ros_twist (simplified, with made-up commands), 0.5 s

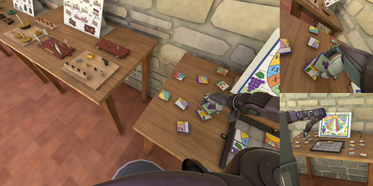R 329 -385 908, 0 0 -100, 97 23 0, 52, tips 13 8 105, 20 73 105, 5 72 105, -8 35 48, -18 35 44. Base. Camera 120 -17 1431, 55 -10 -83, -19 -98 0

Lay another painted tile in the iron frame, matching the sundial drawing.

twist: {linear: {x: -0.200, y: -0.019, z: 0.000}, angular: {x: -0.01, y: 0.00, z: 0.49}}
gripper: {position: 0.037}
thumb: {thumb_x: 0.000, thumb_y: -0.003, thumb_z: 0.000}
index: {index_x: 0.000, index_y: 0.000, index_z: 0.000}
middle: {middle_x: 0.000, middle_y: 0.000, middle_z: 0.000}
ring: {ring_x: 0.000, ring_y: 0.000, ring_z: 0.000}
little: {little_x: 0.000, little_y: 0.000, little_z: 0.000}
cmd_vel: {linear: {x: 0.000, y: 0.000}, angular: {z: 0.000}}
